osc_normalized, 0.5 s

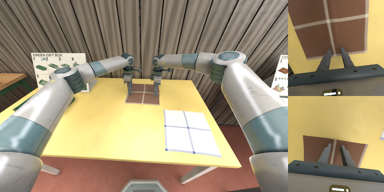R 737 -95 13, 0 0 -100, -100 9 0, 38. L 754 108 13, 0 1 -100, -100 9 0, 38. Base. Head 0 41. Camera 140 0 507, 75 0 -66, 0 -100 0

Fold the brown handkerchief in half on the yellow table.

[-0.001, 0.006, 0.000, 0.000, 0.000, 0.013, 0.51, 0.000, 0.000, -0.006, 0.000, 0.000, 0.000, 0.52, 0.000, 0.000, 0.000, 0.000, 0.000]
